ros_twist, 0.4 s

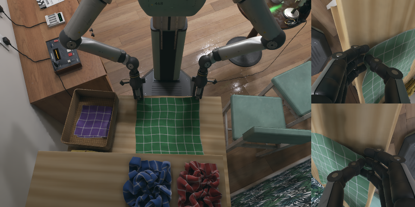R 331 -187 770, 53 9 -84, -83 -14 -54, 0, tips 0 -5 144, 23 11 145, 0 9 149, -23 -4 144. L 318 180 770, 52 -9 -85, 83 -16 53, 0, tips 0 13 146, 23 3 145, 0 -2 147, -23 3 145. Base. Camera 873 -38 2008, -38 -3 -93, -2 100 -3

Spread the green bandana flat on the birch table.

right_twist: {linear: {x: -0.007, y: 0.000, z: -0.008}, angular: {x: 0.00, y: 0.00, z: 0.00}}
right_gripper: {position: 0.000}
right_thumb: {thumb_x: 0.000, thumb_y: 0.000, thumb_z: 0.000}
right_index: {index_x: 0.000, index_y: 0.000, index_z: 0.000}
right_middle: {middle_x: 0.000, middle_y: 0.000, middle_z: 0.000}
right_ring: {ring_x: 0.000, ring_y: 0.000, ring_z: 0.000}
left_twist: {linear: {x: -0.007, y: 0.001, z: -0.008}, angular: {x: 0.00, y: 0.02, z: 0.00}}
left_gripper: {position: 0.000}
left_thumb: {thumb_x: 0.000, thumb_y: 0.000, thumb_z: 0.000}
left_index: {index_x: 0.000, index_y: 0.000, index_z: 0.000}
left_middle: {middle_x: 0.000, middle_y: 0.000, middle_z: 0.000}
left_ring: {ring_x: 0.000, ring_y: 0.000, ring_z: 0.000}
cmd_vel: {linear: {x: 0.000, y: 0.000}, angular: {z: 0.000}}
